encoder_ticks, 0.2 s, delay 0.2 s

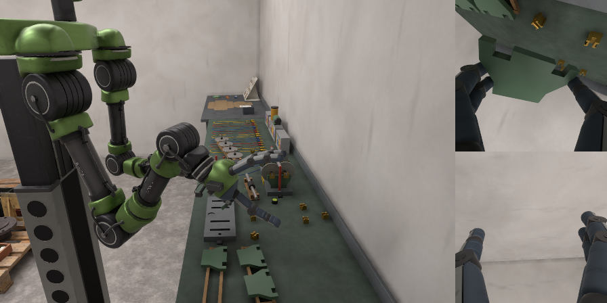R joints 25 15 132 0 -98 0, 602 -462 1311, 91 -42 -2, 2 -1 100, 126, tips 0 -75 146, 12 74 147, -12 74 147. L joints -31 -12 118 -43 -74 -39, 525 53 1015, 79 -35 -51, 19 92 -34, 101, tips 0 59 146, 12 -61 147, -12 -58 147. Torso joints 731. Base. Camera 507 -1017 1600, 0 94 -35, 100 -1 -2
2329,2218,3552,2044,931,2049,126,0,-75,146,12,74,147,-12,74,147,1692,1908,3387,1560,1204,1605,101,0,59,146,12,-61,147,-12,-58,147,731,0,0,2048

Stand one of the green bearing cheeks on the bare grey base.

2329,2217,3553,2044,931,2049,126,0,-75,146,12,74,147,-12,74,147,1708,1921,3397,1401,1185,1222,87,0,35,147,12,-37,148,-12,-43,148,731,0,0,2048
